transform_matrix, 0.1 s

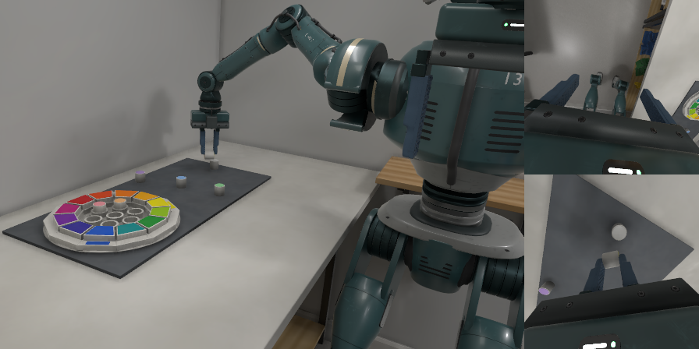R -102 -701 861, 1 1 -100, -72 69 0, 27. L 478 51 1126, 0 0 -100, 0 -100 0, 110. Base. Camera 874 62 1215, -82 -48 -32, -52 85 7
right matrix: -0.691 -0.723 0.005 -0.102 -0.723 0.691 0.011 -0.701 -0.011 0.003 -1.000 0.861; gripper: 0.027
left matrix: 1.000 0.000 0.000 0.478 0.000 -1.000 0.000 0.051 0.000 0.000 -1.000 1.126; gripper: 0.110
base: 0.000 0.000 0.000

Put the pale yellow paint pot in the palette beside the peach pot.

right matrix: -0.880 -0.474 0.001 -0.095 -0.474 0.880 0.013 -0.711 -0.007 0.011 -1.000 0.860; gripper: 0.000
